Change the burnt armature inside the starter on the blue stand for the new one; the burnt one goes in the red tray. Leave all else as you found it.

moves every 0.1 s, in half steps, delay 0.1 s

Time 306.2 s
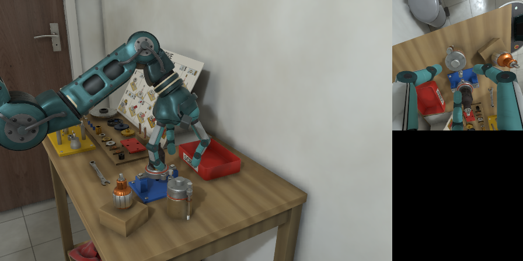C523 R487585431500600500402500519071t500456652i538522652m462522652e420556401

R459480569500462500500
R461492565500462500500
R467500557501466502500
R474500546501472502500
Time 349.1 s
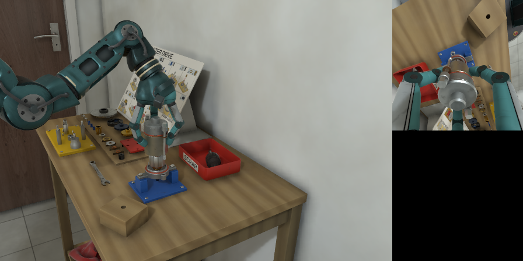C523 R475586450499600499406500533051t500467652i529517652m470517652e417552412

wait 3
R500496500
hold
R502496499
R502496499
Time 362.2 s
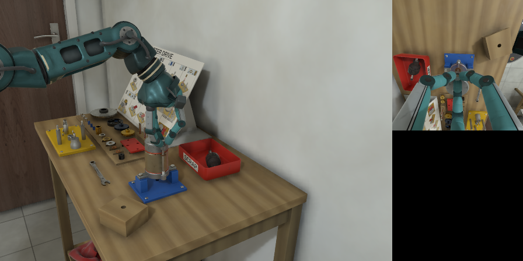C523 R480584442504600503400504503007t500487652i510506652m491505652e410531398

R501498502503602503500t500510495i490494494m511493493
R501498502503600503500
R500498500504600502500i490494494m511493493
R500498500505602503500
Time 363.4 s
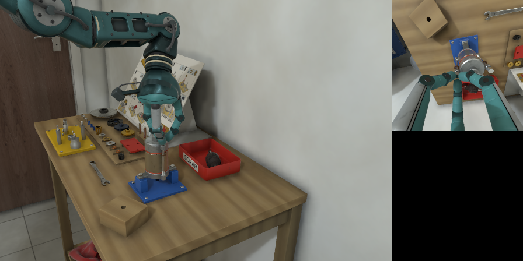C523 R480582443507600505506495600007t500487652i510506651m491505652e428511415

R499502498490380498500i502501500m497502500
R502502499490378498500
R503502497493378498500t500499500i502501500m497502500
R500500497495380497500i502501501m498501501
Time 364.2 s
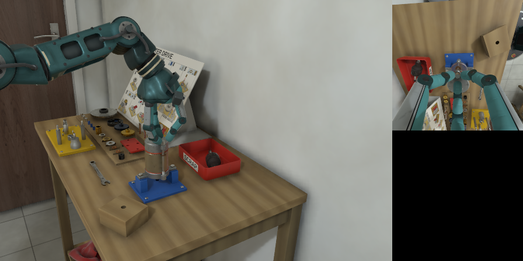C523 R479582443504600503401504490015t500485652i514508652m486508653e409531397

R502514499
R500514500501526502500t500504500i496498500m504498500
R497508500503572503500t500502499i496498498m504498498
R498502501504594502500t500506497i492496495m508495495
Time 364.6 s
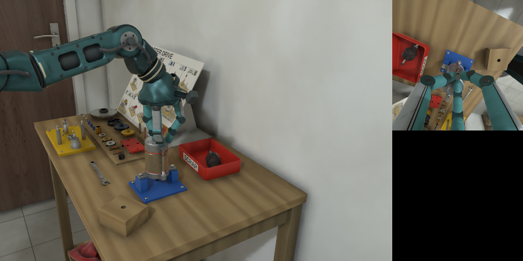C523 R480584442504600503404504473008t500488653i511506653m489506653e409531396

R498500501504600502500t500509495i488493492m512493492
R501500502505602503500t500510494
R501500502504602505500
R498498501503602503500
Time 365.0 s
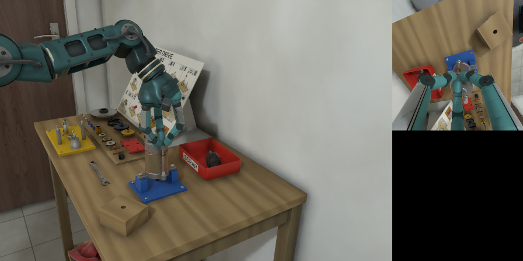C523 R480584443504600504406503535005t500489652i510506651m491505652e412528402

R498498501503602503500
R500498503504600505500
R500498500505600503500
R498498501505600503500
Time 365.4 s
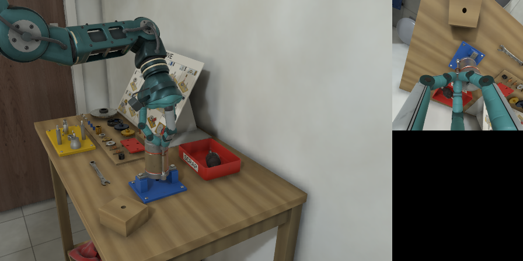C523 R480584443504600503454499589005t500489651i509505651m491505651e421519412

R498498501504598505500t500508497i491494495m509494495
R500492500504568502500t500503499i496498498m504497498
R498484501503526497500t500499500i501500500m499500500
R498484501500466494500
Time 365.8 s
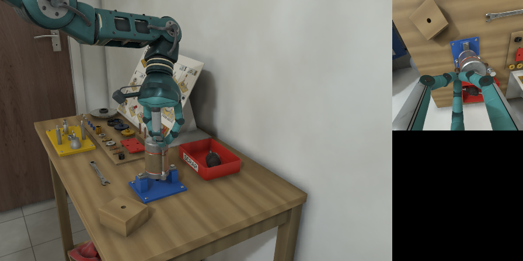C523 R480584442505600503516496599006t500488652i510506652m491505652e432507417

R498490501498414494500t500499499i501501499m498501499
R497500497493386495500i502501500m498501500
R500500497492380496500t500498501i503501501m497502501
R502502499490378498500t500498501
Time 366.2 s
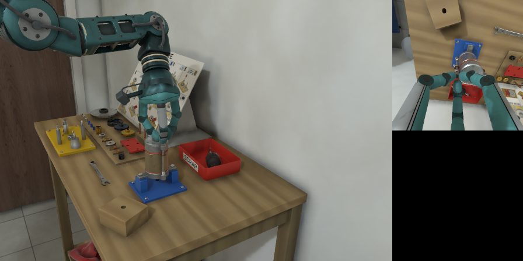C523 R480582443506600505469497595008t500487651i511506651m490506651e423518412

R502502499490378498500t500498501i502501501m498501501
R499500498493380498500
R499500498495380497500m499501500
R499500498496382495500
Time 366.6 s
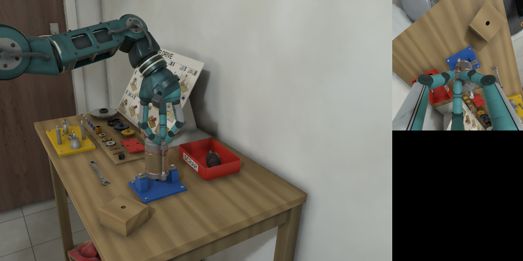C523 R480582443503600503407502536013t500485652i513507652m488507652e413528403

R500500497496386495500m500500501
R502504499497418497500t500505500i496498500m504498500
R502514499500462497500
R500516500500516500500
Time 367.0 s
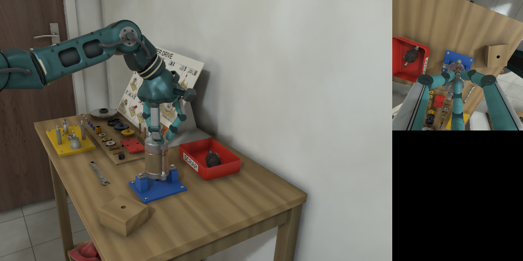C523 R480582443504600503408505462013t500485652i513507652m487507653e409532395

R498508501503564503500t500502499i496498498m505497498
R498502501503590503500t500506497i492495495m510494495
R498502501504600502500t500508496i490494494m510494494
R498500501504602502500t500509495i489494493m511494493
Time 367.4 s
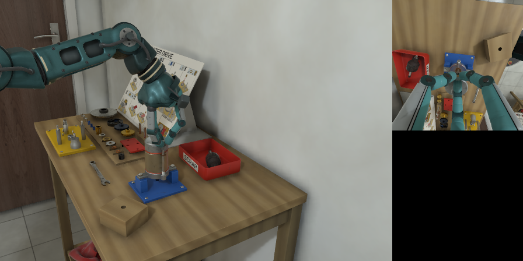C523 R480584442504600503400504495006t500488652i510506652m491505652e409531398

R500500500503602503500t500509495i489493493m511493493
R500500500504602505500t500510495i488493493m512493493
R498500501503602503500
R498500501503602503500
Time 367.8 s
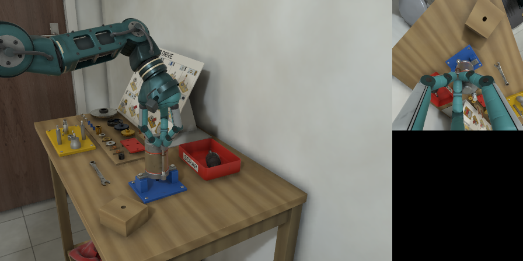C523 R480584442504600504423501563005t500489652i510506652m491505652e416525406

R498500501504602505500i489493493
R500500503504600505500
R500500503504600505500t500509495i490493494m511493493
R498494501504576502500t500504498i495497497m505497497
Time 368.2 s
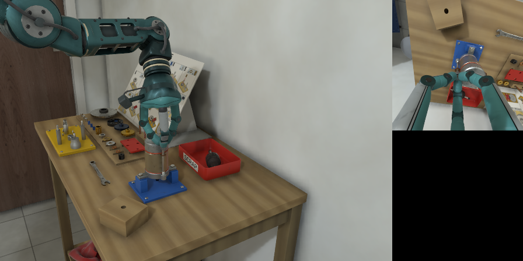C523 R480584442504600503485498599005t500489652i509505651m491505652e427513415

R498486501504536499500t500499500i500500501m500500501
R498484501502478496500i501500500m499500500
R498488501499422493500t500499500i502501500m499501500
R497498500495390494500t500498499i502501499m497501499
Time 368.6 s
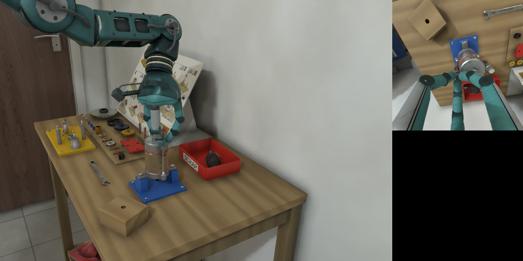C523 R480582443506600505504495600007t500487652i510506652m491505652e426514414

R500500497492380496500t500498500
R502500499490378498500m498501500
R502502499490380498500i501501501m498501501
R500502497492380496500t500499500
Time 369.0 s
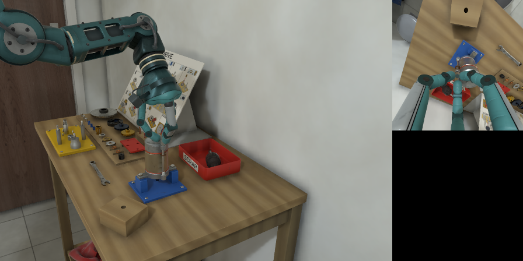C523 R480582443505600504434500575011t500485652i512507651m488507652e418523408

R499500496495380497500i502501501
R497500497495382497500
R499500498496386495500
R503500500496410495500
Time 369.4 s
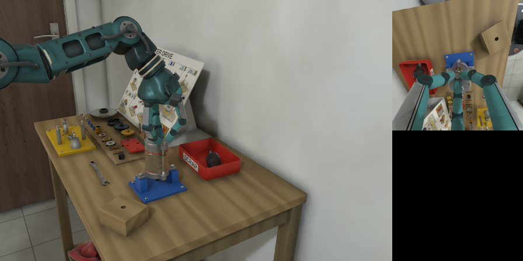C523 R480582442503600503400503498014t500485652i513508652m487507653e410530398

R504500499499450496500
hold
R498500501
hold
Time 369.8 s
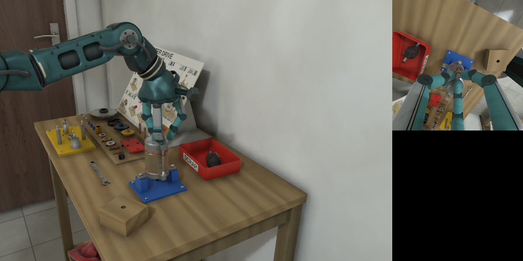C523 R480582443505600503410506457014t500484652i514508652m487507653e408532394

R497504500t500504500i496498500m504498500
R499512498
R500516500500518503500i496497500
R500510500503556503500i497498498m503498498
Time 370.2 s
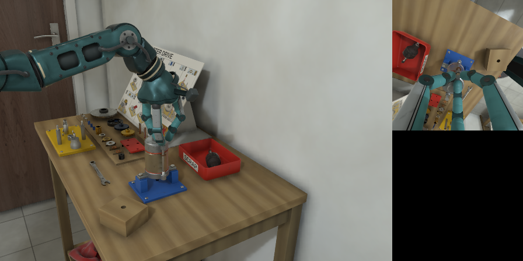C523 R480583442505600503409505459008t500488652i511507653m490506653e408532394

R500504500503588503500t500504498i493496496m507496496
R500502500503600503500t500508495i489494493m511494493
R501500502504602502500t500510495i488493493m512493493
R501500502504602502500t500510495
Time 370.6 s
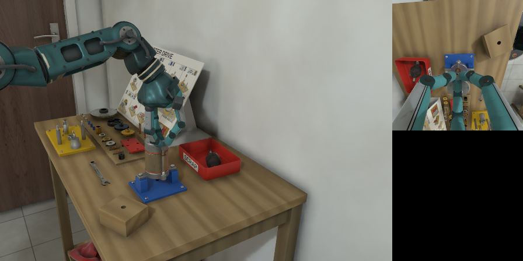C523 R480584442504600503401503510006t500488652i510506652m491505652e410530399

R500500500504602502500m512493493
R500500500505602503500
R500500500504602505500
R500500500504600505500
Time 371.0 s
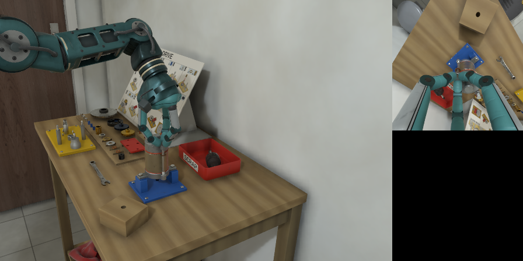C523 R480584443505600504433500574005t500489651i509505652m491505652e417523408

R500500500504600505500
R500500500505600503500
R500496500504582502500t500505497i494496496m507496496
R498488501503544497500t500501500i499500500m501500500
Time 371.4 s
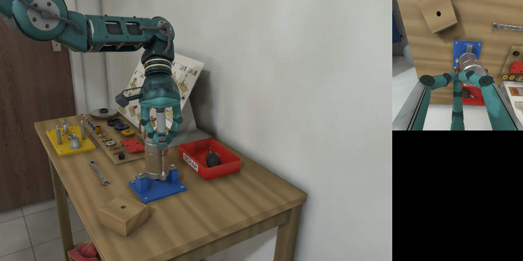C523 R480584442504600504499496600005t500489651i509505651m491505652e429510416

R498484501502492496500t500499500i501500500m499500500
R498486501499432496500t500499500i501501500m499501500
R497494500496394495500t500499499m498501499
R499500498492380496500i502501500m497502500
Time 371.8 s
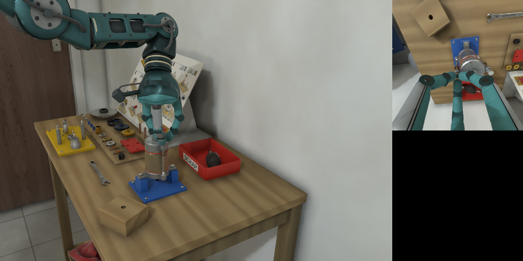C523 R480582443506600505498495600007t500488652i510506652m490506652e427513414

R502502499490378495500t500498500i502501500m497502500
R502502499492380496500t500498501
R500502497492380496500i502501501
R500500497493380498500
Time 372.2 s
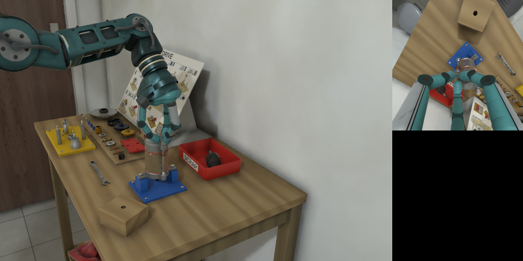C523 R480582443504600504416501554013t500485652i512507652m487507652e413527404

R497500497495380497500
R499500498496384495500
R502502499496402495500t500504500i497498500m502499500
R503510500499442496500t500505500i496497500m503498501
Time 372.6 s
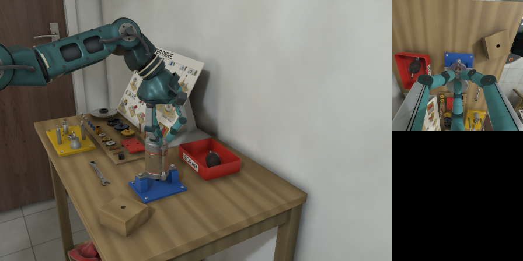C523 R480582443504600503404504473014t500485652i513508653m487508652e409532395

R502516499502492499500
R497512500501546502500t500501500i498499499m501500500
R498504501503582503500t500503498i495497497m504498497
R498502501504598505500t500507496i491495494m508496495
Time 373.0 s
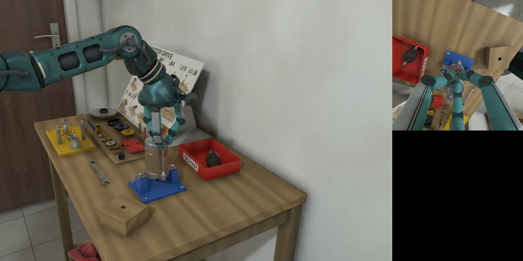C523 R480584442504600503404505471008t500488653i511506653m489506653e409532395

R500502503504604505500t500510495i489493493m509495494
R500502503503604503500t500511494i488493492m509494494
R500500503503604503500
R498500501503602503500
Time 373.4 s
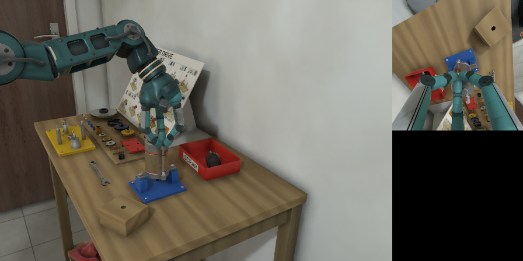C523 R480584442504600504413501549005t500489652i509505651m491505651e415526405

R500500503503602503500i489493493
R500500503503602503500
R501500502503602503500
R501500502504602505500
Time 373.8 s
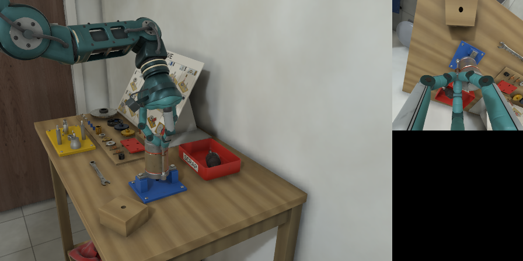C523 R480585442505600504468498595005t500489651i509505651m490506651e425515414

R501496502503592503500t500506497i493495496m506496496
R500490500503554500500t500502499i498499499m502499499
R500484500503504497500t500499500i501500500m499500500
R500486500500446494500t500499500i501501500m499501500
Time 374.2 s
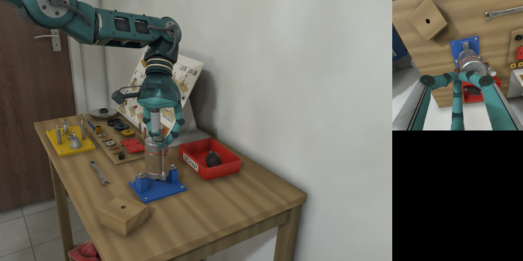C523 R480584442505600503518496598006t500488652i510506652m490506651e431507417

R497492500495402494500t500499499m498501500
R496500498492382496500m499501500
R500500500490378498500t500499500i501501500
R502502499490378498500t500498501i502501500m499501501
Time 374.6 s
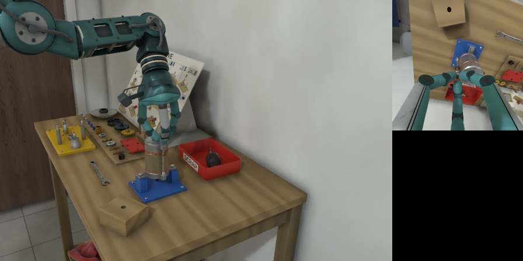C523 R480582443506600505461498592009t500487651i511506652m489506651e421519411

R500502497492380496500m498501501
R499500496493380498500i502501501
R499500498495380497500
R499500498496384495500m499501501
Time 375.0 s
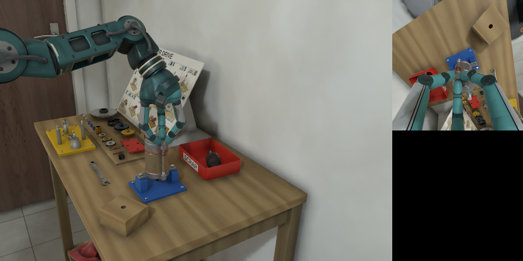C523 R480582443503600503402503518013t500485652i513507652m487507652e410530399

R500502500496394495500t500502500i498499500m501499500
R503508500499434496500t500504500i496498500m503498500
R503514500500480497500t500504500m504498500
R499512498501536502500t500503499i496498498m504498498
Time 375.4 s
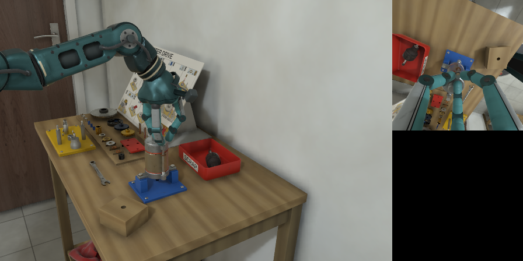C523 R480583443504600503409505460011t500487652i512507652m488507652e409532394

R497506500503578503500t500505497i492495495m508495495
R498504501504598505500t500508495i488493492m511494493
R500502503503600503500t500510495m511494494
R501502502503602503500
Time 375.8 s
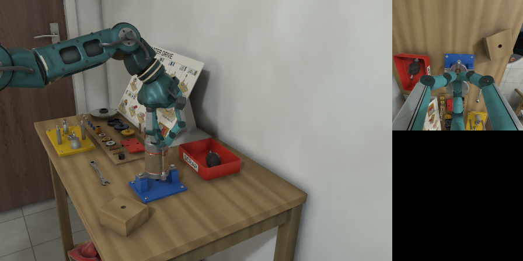C523 R480584442504600504401503511005t500489652i510505651m491505651e411529400

R500500500503602503500m510494494
R498500501503602503500
R498500501503602503500
R500500503504602505500
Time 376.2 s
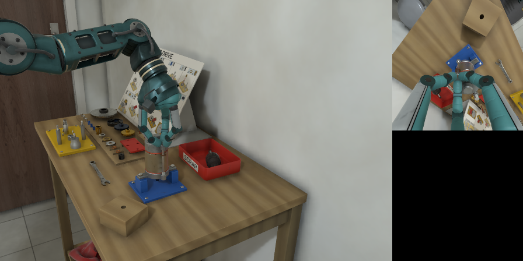C523 R480584442504600504427501569005t500489651i509505651m491505651e417524407

R501500502504602505500
R500500503505602503500
R500500503504594502500t500506497i492495496m508495496
R500492500504560502500t500502499i497498499m503498499
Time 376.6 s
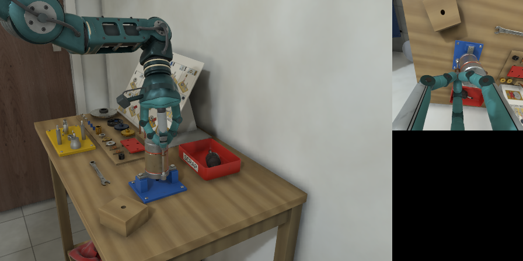C523 R480584442505600503492497600005t500489652i509505651m491505651e428512415

R500486500504516499500t500499500i501500500m499500500
R498486501502456496500t500499500
R498492501498406494500t500499499i501501499m498501499
R497498500492384496500m498501500
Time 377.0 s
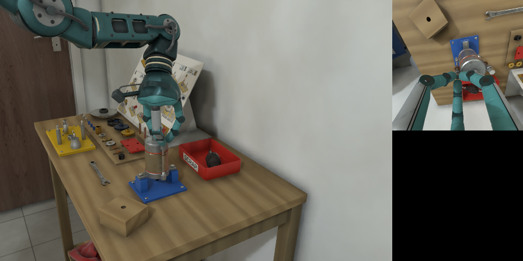C523 R480583443507600505506495600007t500488652i510506651m490506651e428512415

R500500497490378498500t500499500
R502502499490378498500t500498501i501501501m499501501
R502502499492378496500t500498501i502501501m498501501
R499500498495380497500t500498501
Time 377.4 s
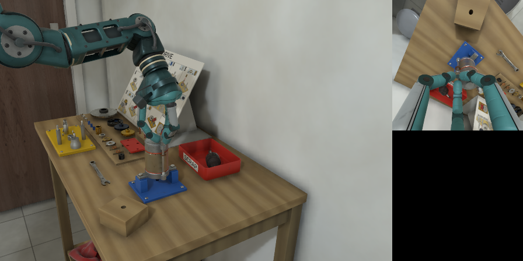C523 R480582443504600504428500569010t500486652i512507651m489507651e417524407

R497500497495380497500
R499500498496384495500
R502500499496390495500
R502500499497424497500
